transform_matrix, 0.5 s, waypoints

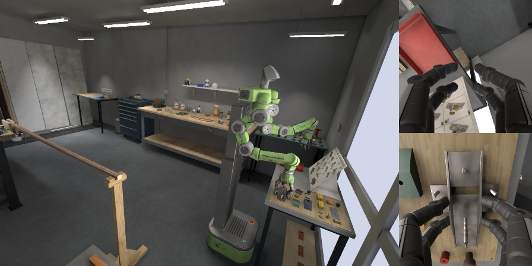R 329 -186 22, -1 0 -100, -100 0 1, 45, tips 18 -30 145, 18 31 146, -18 30 146, -18 -31 146. L 441 475 176, 0 0 -100, 54 84 0, 26, tips 18 21 146, 18 -21 147, -18 -21 147, -18 21 147. Base. Camera 278 -1432 766, -44 84 -32, 87 49 8
right matrix: 0.003 -1.000 -0.008 0.329 -1.000 -0.003 0.001 -0.186 -0.001 0.008 -1.000 0.022; gripper: 0.045; thumb: 0.018 -0.030 0.145; index: 0.018 0.031 0.146; middle: -0.018 0.030 0.146; ring: -0.018 -0.031 0.146
left matrix: -0.839 0.545 -0.003 0.441 0.545 0.839 -0.003 0.475 0.001 -0.005 -1.000 0.176; gripper: 0.026; thumb: 0.018 0.021 0.146; index: 0.018 -0.021 0.147; middle: -0.018 -0.021 0.147; ring: -0.018 0.021 0.147
base: 0.000 0.000 0.000

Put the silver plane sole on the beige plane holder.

right matrix: 0.003 -1.000 -0.007 0.332 -1.000 -0.003 0.002 -0.150 -0.002 0.007 -1.000 0.062; gripper: 0.030; thumb: 0.018 0.002 0.132; index: 0.018 -0.015 0.123; middle: -0.018 -0.017 0.121; ring: -0.018 0.016 0.122
left matrix: -0.839 0.545 -0.004 0.440 0.545 0.839 -0.003 0.475 0.002 -0.004 -1.000 0.176
base: 0.000 0.000 0.001
